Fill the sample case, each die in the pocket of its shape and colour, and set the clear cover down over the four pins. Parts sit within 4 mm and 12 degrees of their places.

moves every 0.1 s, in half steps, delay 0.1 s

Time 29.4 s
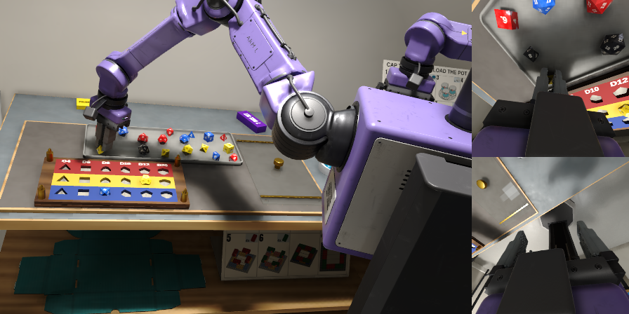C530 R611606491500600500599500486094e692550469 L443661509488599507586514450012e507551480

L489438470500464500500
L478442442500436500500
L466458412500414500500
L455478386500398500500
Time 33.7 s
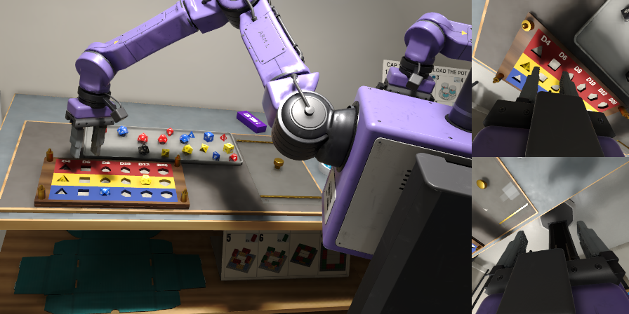C530 R611606491500600500599500485094e692550469 L441652484491599493574511566039e514549484

L601500606504504494500
L601500606
L601500606504502494500
L601500606504502496500
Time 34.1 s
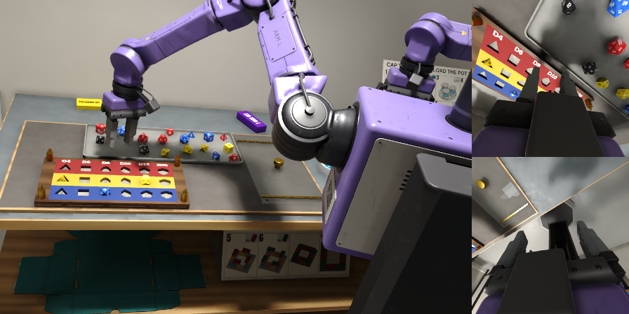C530 R611606491500600500599500486094e692550469 L457652501494600495576508565039e526547488

L603500605504504496500e563504516
L603500605504504496500e563508516
L603500605504504494500e559512516
L599502605504502494500e551516513
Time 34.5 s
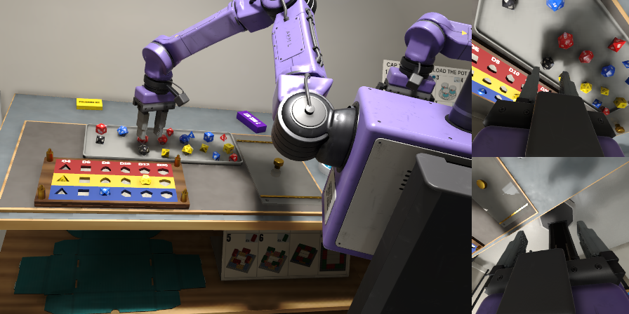C530 R611606491500600500599500486094e692550469 L473652518496600497577505564039e537548490

L595508598504502494500e542520513
L581516583504502496500e533522513
L562522563504502496500
L540522540
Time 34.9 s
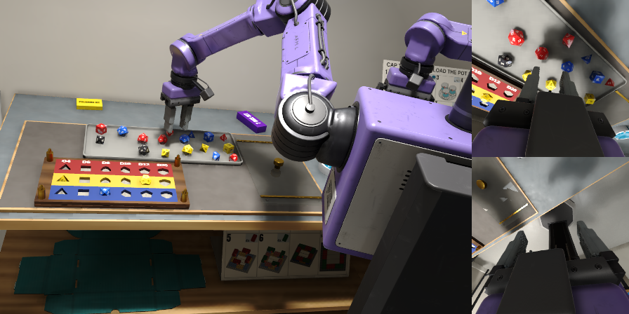C530 R611606491500600500599500486094e692550469 L488653534499600499578502563039e544551493

L520516522
hold
hold
hold
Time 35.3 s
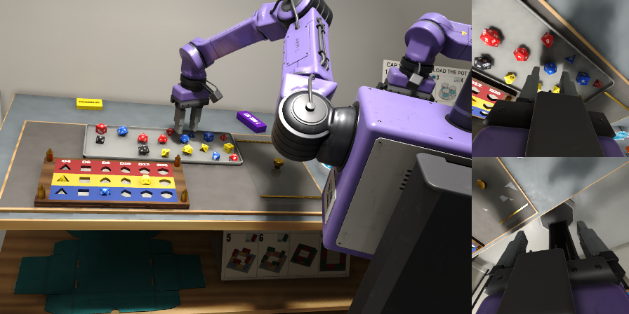C530 R611606491500600500599500486094e692550469 L493656539500600500578500562039e545553494

hold
L500510500500502500500
L500520500
L500530500
L500534500
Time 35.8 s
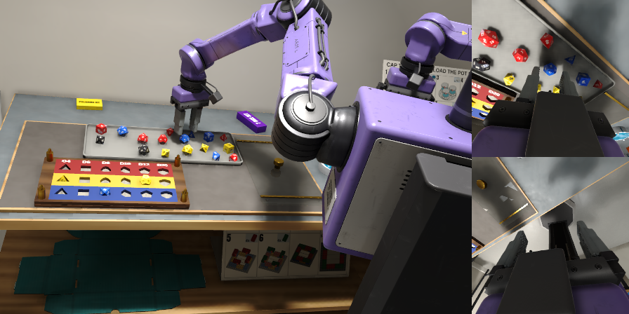C530 R611606491500600500599500486094e692550469 L493657539500600500579500562039e545554494

L500530500
L500522500
L500512500
hold
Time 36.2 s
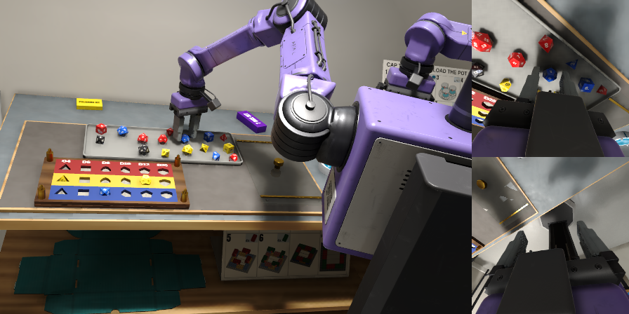C530 R611606491500600500599500486094e692550469 L493662539500600500579500562039e544556495

hold
L502502499500500500483
hold
hold
hold
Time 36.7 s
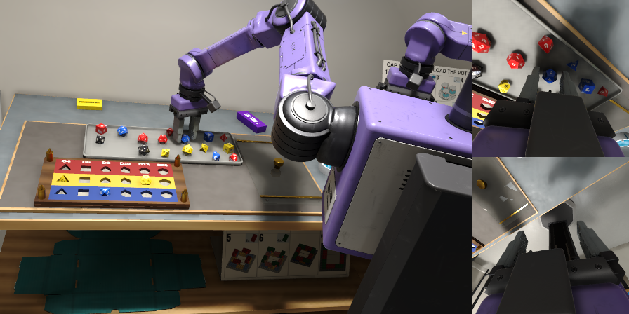C530 R611606491500600500599500485094e692550469 L493662539500600500579500562039e544557496

L500498500
hold
hold
L500500500500500500495
L500500500
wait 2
L500488500
L499474498
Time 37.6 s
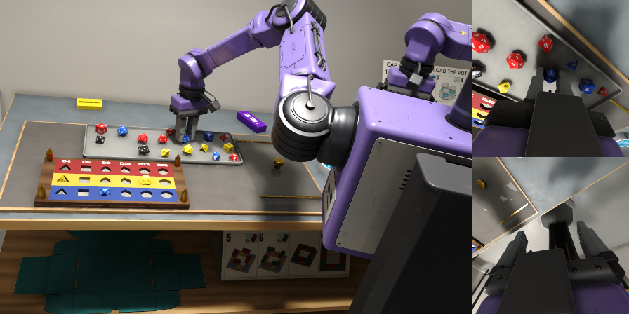C530 R611606491500600500599500486094e692550469 L493662539500600500579500562026e544557496

L499450494500502500500
L497432481500504500500e516456479
L492432457500510500500e517446471
L485442429500516500500e513442467
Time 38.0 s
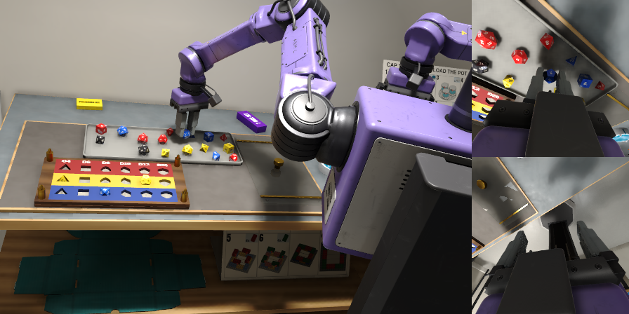C530 R611606491500600500599500485094e692550469 L492657538500600500579500561026e545553494

L478464397500520500500e502440463
L473482373500524500500e492442461
L470494359500524500500e484444459
L469498352498524501500e475448459
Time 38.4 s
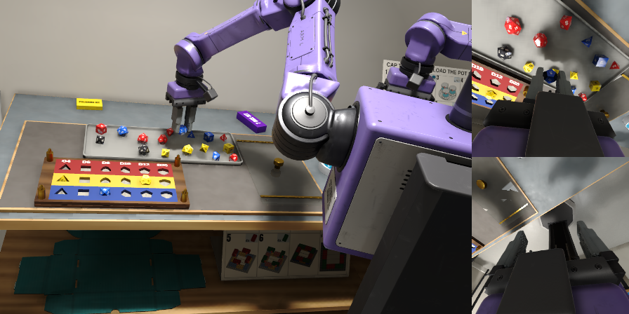C530 R612606491500600500599500486094e692550469 L490649525500600501585500553026e546543488

L471500351497524499500e468452458
L471500351497524499500e461456457
L471502351497524499500e456458455
L471502351498524501500e450462453
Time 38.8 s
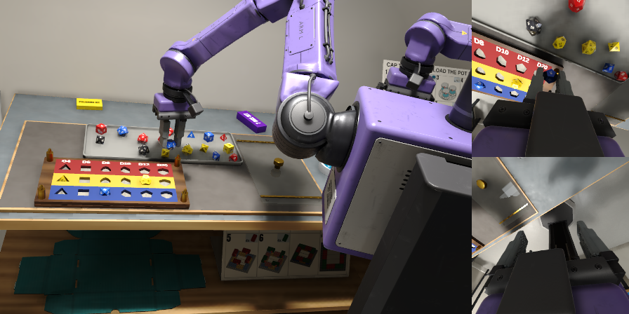C530 R611606491500600500599500486094e692550469 L485649502500600501591500541026e541535481

L473502355498524501500e447464451
L475504363498524501500e445470451
L478516388498522501500e440484460
L483530415498518501500e439496472
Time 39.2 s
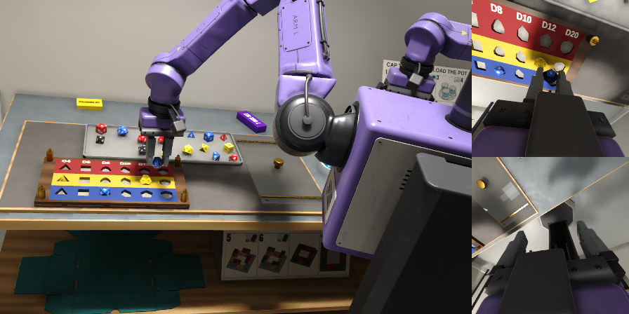C530 R611606491500600500599500485094e692550469 L480649479500600501596500529026e533529473

L489538450498512501500e446508486
L494538474e455512495
L497526490e473510500
Le485506501
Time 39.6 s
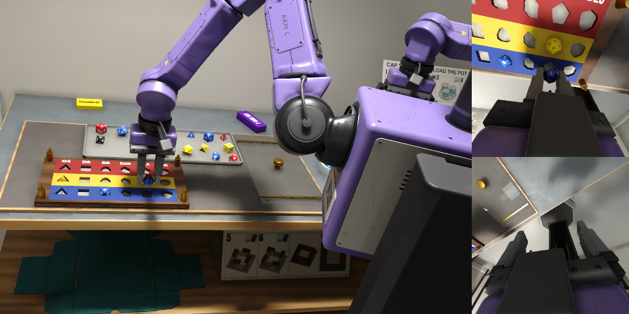C530 R611606491500600500599500485094e692550469 L478654468500600500598500521026e524529470

hold
hold
hold
hold
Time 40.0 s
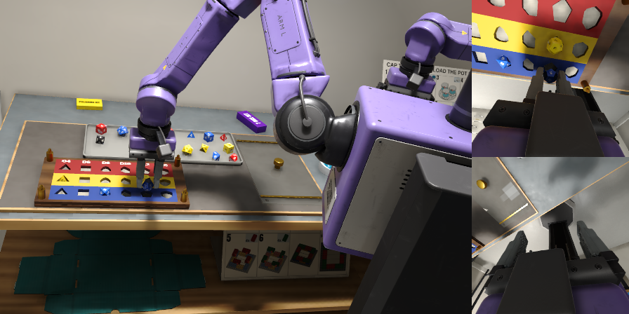C530 R611606491500600500599500485094e692550469 L478656468500600500598500521026e522529470

L501510502
L501518502502498499500
L500522500
L500520500
L500518500
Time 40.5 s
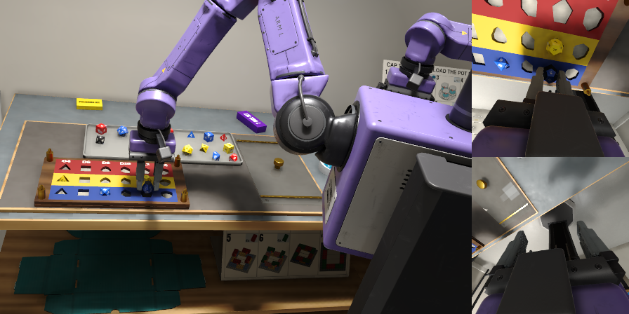C530 R611606491500600500599500486094e692550469 L478658468500600500598500521026e520530470

L500514500
L500512500
L500510500
hold
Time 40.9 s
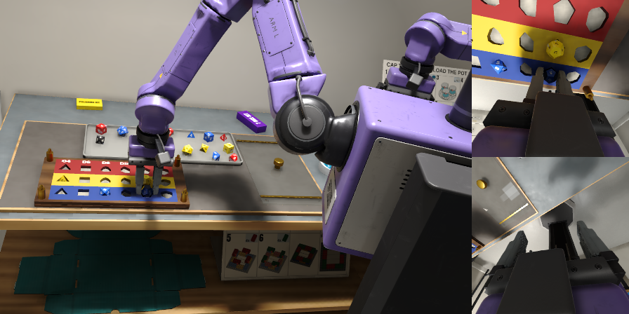C530 R611606491500600500599500486094e692550469 L478661468500600501598499522026e517532470

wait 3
L500500500500500500510
L500500500500500500507
hold
hold
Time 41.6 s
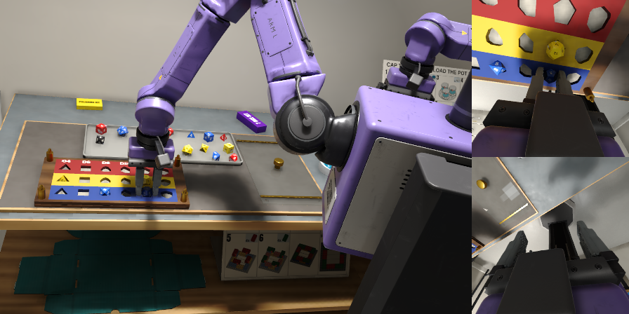C530 R611606491500600500599500486094e692550469 L478661468500600501598500522026e516532470

hold
hold
L500494500
L500482500
L502464504500502500500e540486505
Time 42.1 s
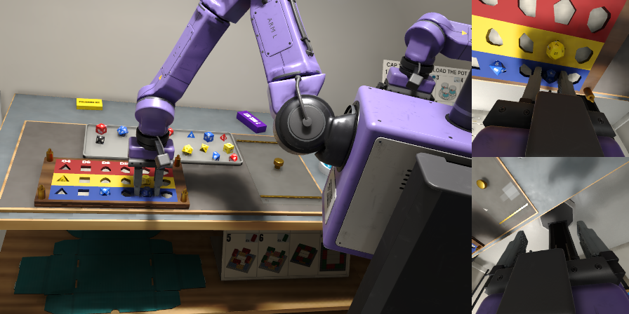C530 R611606491500600500599500486094e692550469 L478661468500600501598500522033e516532470

L505448511
L511446532500506500500
L520456559500510500500
L531474590500514500507
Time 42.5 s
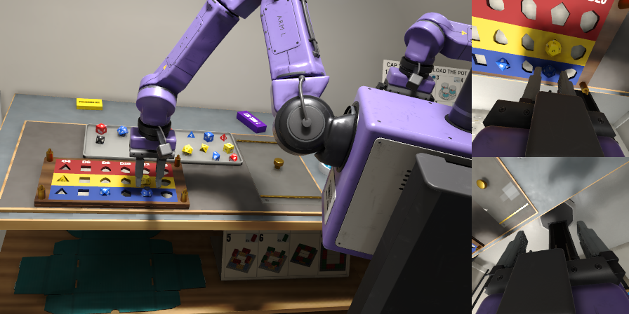C530 R611606491500600500599500486094e692550469 L478655469500600501598500521033e524529470

L538488613500516500500
L544496630500518500500e563522542
L546498638500518500500
L548500642500518500500
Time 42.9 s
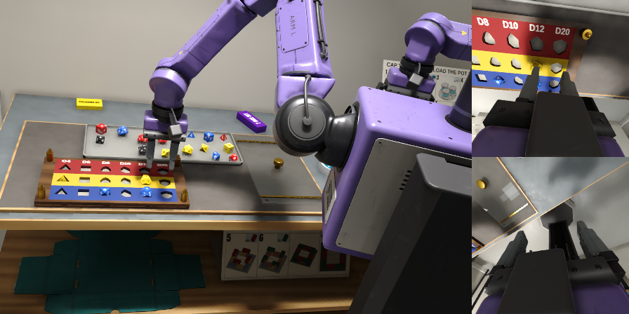C530 R611606491500600500599500486094e692550469 L483652485500600500599500513040e534530475

L550500642500518500500
L548502639502518499500e541536538
L545508632502518499500e532540538
L538516613502516499500e522540536
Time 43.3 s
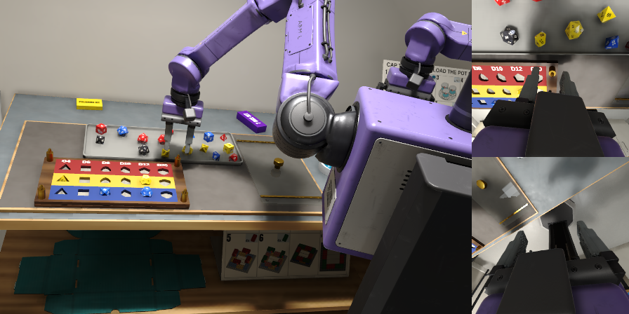C530 R611606491500600500599500486094e692550469 L491652507500600500600500503040e542535482

L528522584502514499500
L518522554
L510516529502506499500
hold
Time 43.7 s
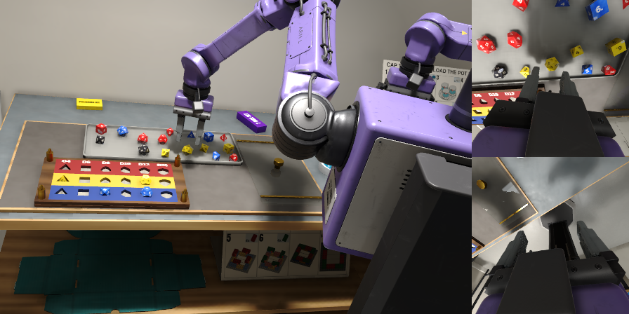C530 R611606492500600500599500486094e692550469 L496654523500600500600500495040e545541487

hold
hold
L500510500
L500520500
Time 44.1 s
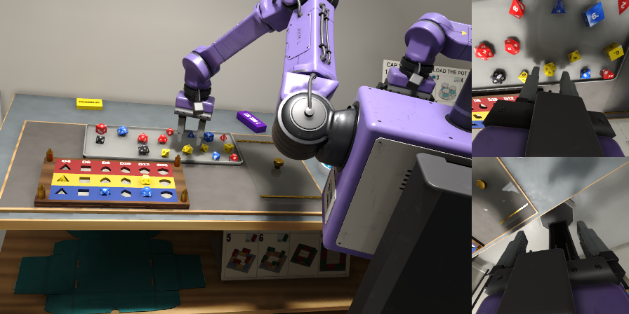C530 R611606491500600500599500486094e692550469 L497656524500600500600500493040e545542487

L500530500
L500534500
L500530500
L500522500
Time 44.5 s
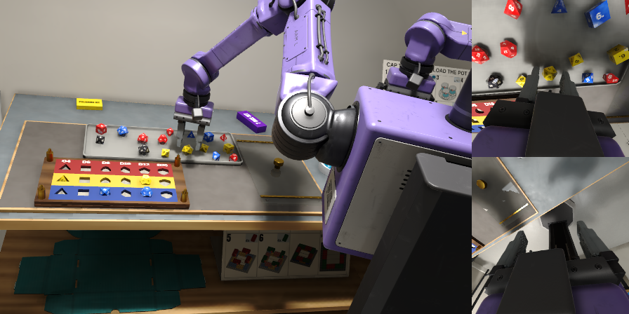C530 R611606491500600500599500486094e692550469 L497660524500600500600500493040e543544489

L500514500
hold
hold
L500500500500500500483
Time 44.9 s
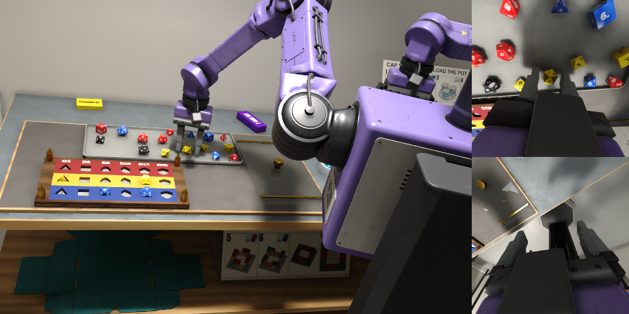C530 R611606491500600500599500486094e692550469 L497662524500600501600500493040e542546490

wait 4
L499498498500500500495
hold
hold
L500500500
L500498500
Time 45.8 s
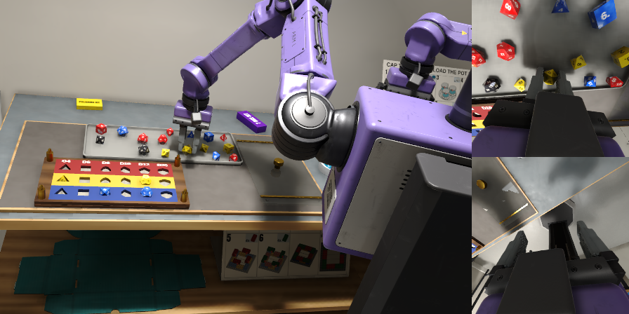C530 R611606491500600500599500486094e692550469 L496662524500600501600500493027e542546490

L500488500
L502474499
L499452494500498500500
L498434483500496500500e525464474
L492432461500490500500e522456467
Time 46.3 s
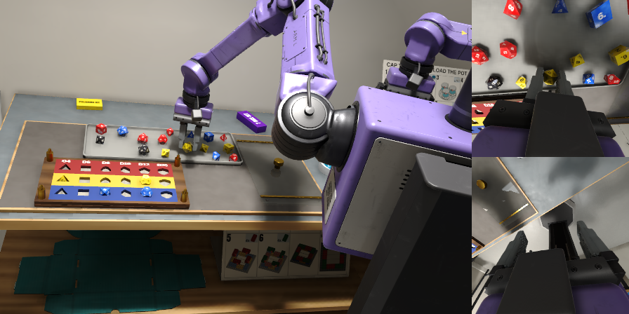C530 R611606491500600500599500486094e692550469 L496659524500600501600500494027e543544488

L487444437500486500500e515456463
L478464410500482500500e501458462
L473482391500480500500
L470494376498480501500
